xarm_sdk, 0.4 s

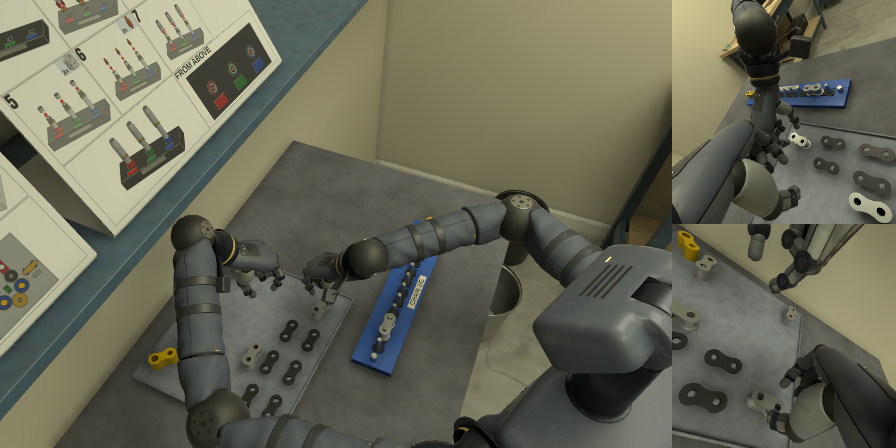R 569 117 68, 0 0 -100, 92 40 0, 17, tips 15 25 125, 15 70 125, 6 43 74, -10 40 66, -21 40 59. L 581 241 164, 0 0 -100, 12 99 0, 17, tips 15 -24 124, 15 -69 125, 6 -43 74, -10 -40 66, -22 -39 60. Base. Camera -40 450 1056, 58 -35 -74, -51 -86 1
right.set_servo_cartesian([568.6, 117.0, 67.8, 179.9, -0.2, 113.5])
right.set_gripper_position(150)
right.move_thumb(15.1, 24.6, 124.5)
right.move_index(15.1, 69.6, 125.2)
right.move_middle(6.3, 43.4, 74.3)
right.move_ring(-9.8, 40.2, 66.0)
right.move_little(-21.0, 39.5, 59.1)
left.set_servo_cartesian([581.2, 241.5, 164.1, 179.8, 0.2, 172.9])
left.set_gripper_position(149)
left.move_thumb(14.8, -24.4, 123.9)
left.move_index(15.2, -69.0, 125.0)
left.move_middle(6.4, -43.3, 73.7)
left.move_ring(-10.1, -40.5, 65.7)
left.move_little(-21.7, -38.8, 59.6)
base.move(0.0, 0.0, 0.0)

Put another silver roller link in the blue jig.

right.set_servo_cartesian([569.0, 117.5, 42.4, 180.1, 0.2, 113.4])
right.set_gripper_position(146)
right.move_thumb(15.2, 24.5, 124.5)
right.move_index(14.9, 69.4, 125.2)
right.move_middle(6.1, 43.7, 74.1)
right.move_ring(-9.6, 40.4, 65.7)
right.move_little(-21.7, 39.5, 59.2)
left.set_servo_cartesian([581.4, 241.2, 164.1, 179.8, 0.2, 172.9])
left.set_gripper_position(147)
left.move_thumb(14.8, -24.5, 123.9)
left.move_index(15.1, -68.6, 124.9)
left.move_middle(6.3, -43.5, 73.9)
left.move_ring(-10.1, -40.5, 65.8)
left.move_little(-21.6, -39.1, 59.1)
